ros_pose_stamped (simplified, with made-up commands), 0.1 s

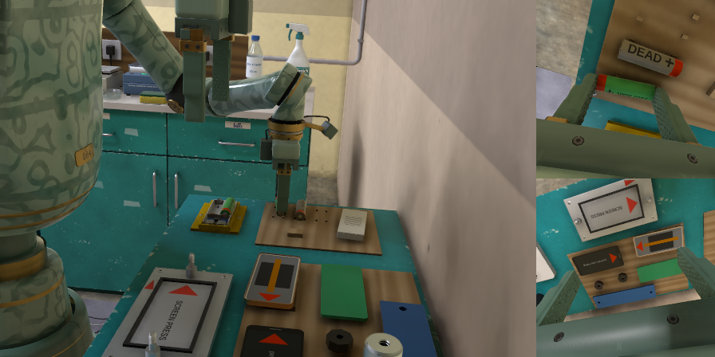R 383 -154 278, 0 0 -100, 0 100 0, 110. L 437 211 25, 0 -1 -100, 17 -99 1, 64. Base. Camera 537 -773 406, -12 94 -33, 99 14 5
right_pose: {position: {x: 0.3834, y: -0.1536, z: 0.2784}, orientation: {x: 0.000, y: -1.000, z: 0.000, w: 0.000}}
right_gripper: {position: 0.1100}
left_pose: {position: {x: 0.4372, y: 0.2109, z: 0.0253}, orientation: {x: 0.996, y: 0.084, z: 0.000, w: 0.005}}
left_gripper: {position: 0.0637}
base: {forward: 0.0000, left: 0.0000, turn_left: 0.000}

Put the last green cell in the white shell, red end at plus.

right_pose: {position: {x: 0.3836, y: -0.1535, z: 0.2782}, orientation: {x: 0.000, y: -1.000, z: 0.000, w: 0.000}}
left_pose: {position: {x: 0.4356, y: 0.2107, z: 0.0409}, orientation: {x: 0.995, y: 0.101, z: -0.001, w: 0.005}}
left_gripper: {position: 0.0579}
base: {forward: 0.0000, left: 0.0001, turn_left: 0.000}
